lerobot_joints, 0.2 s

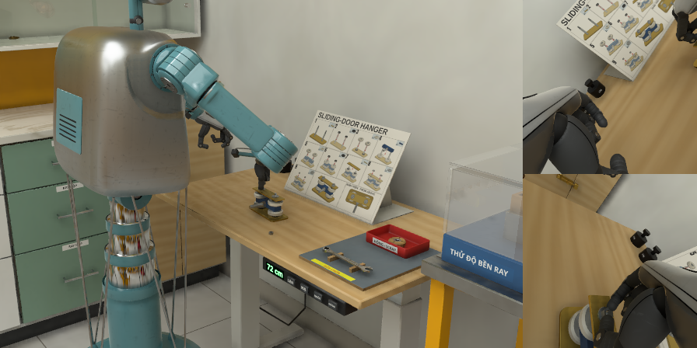R joints 45 36 -72 104 35 -51 24, 434 -72 68, -2 0 -100, 71 71 -1, 2, tips 17 34 106, 18 58 109, 6 43 67. L joints 55 59 -78 125 29 -59 57, 428 194 142, 0 0 -100, -94 34 0, 27, tips 16 -18 106, 17 -76 107, 6 -44 74. Torso joints 323. Base. Camera -743 -1645 749, 57 76 -31, 80 -60 0
{"right_j1.pos": 45.5, "right_j2.pos": 35.7, "right_j3.pos": -72.0, "right_j4.pos": 104.2, "right_j5.pos": 34.6, "right_j6.pos": -51.4, "right_j7.pos": 23.6, "right_grip.pos": 2, "right_thumb_x.pos": 17.0, "right_thumb_y.pos": 34.1, "right_thumb_z.pos": 105.8, "right_index_x.pos": 18.2, "right_index_y.pos": 58.1, "right_index_z.pos": 108.5, "right_middle_x.pos": 6.5, "right_middle_y.pos": 43.3, "right_middle_z.pos": 66.8, "left_j1.pos": 55.0, "left_j2.pos": 59.0, "left_j3.pos": -77.9, "left_j4.pos": 125.1, "left_j5.pos": 28.6, "left_j6.pos": -58.6, "left_j7.pos": 56.6, "left_grip.pos": 28, "left_thumb_x.pos": 16.5, "left_thumb_y.pos": -18.0, "left_thumb_z.pos": 106.2, "left_index_x.pos": 16.5, "left_index_y.pos": -76.3, "left_index_z.pos": 107.5, "left_middle_x.pos": 6.4, "left_middle_y.pos": -43.6, "left_middle_z.pos": 74.0, "t1.pos": 322.5, "forward.pos": 0.0, "left.pos": 0.0, "turn_left.pos": 0.0}

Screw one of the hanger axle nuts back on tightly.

{"right_j1.pos": 35.3, "right_j2.pos": 28.9, "right_j3.pos": -64.9, "right_j4.pos": 108.5, "right_j5.pos": 9.7, "right_j6.pos": -70.4, "right_j7.pos": 52.0, "right_grip.pos": 0, "right_thumb_x.pos": 17.4, "right_thumb_y.pos": 34.9, "right_thumb_z.pos": 105.1, "right_index_x.pos": 18.5, "right_index_y.pos": 54.1, "right_index_z.pos": 106.6, "right_middle_x.pos": 6.4, "right_middle_y.pos": 43.3, "right_middle_z.pos": 66.7, "left_j1.pos": 55.0, "left_j2.pos": 59.0, "left_j3.pos": -77.9, "left_j4.pos": 125.1, "left_j5.pos": 28.6, "left_j6.pos": -58.6, "left_j7.pos": 56.6, "left_grip.pos": 28, "left_thumb_x.pos": 16.4, "left_thumb_y.pos": -18.0, "left_thumb_z.pos": 106.0, "left_index_x.pos": 16.2, "left_index_y.pos": -77.0, "left_index_z.pos": 107.6, "left_middle_x.pos": 6.4, "left_middle_y.pos": -43.7, "left_middle_z.pos": 73.7, "t1.pos": 322.4, "forward.pos": 0.0, "left.pos": 0.0, "turn_left.pos": 0.0}
